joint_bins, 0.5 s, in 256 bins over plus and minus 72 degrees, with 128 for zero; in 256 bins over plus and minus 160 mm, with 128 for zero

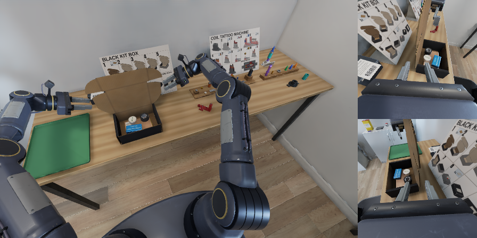R joints 19 66 13 33 29 83 80, 691 -198 202, 15 85 -50, 99 -17 0, 40. L joints 19 67 14 33 27 82 81, 692 195 201, 15 -85 -51, -99 -17 0, 39. Torso joints 538. Base. Camera 46 -27 746, 58 -22 -78, -36 -93 0

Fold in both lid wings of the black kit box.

124 128 128 133 128 122 129 93 124 128 128 132 128 122 129 91 128 128 128 128
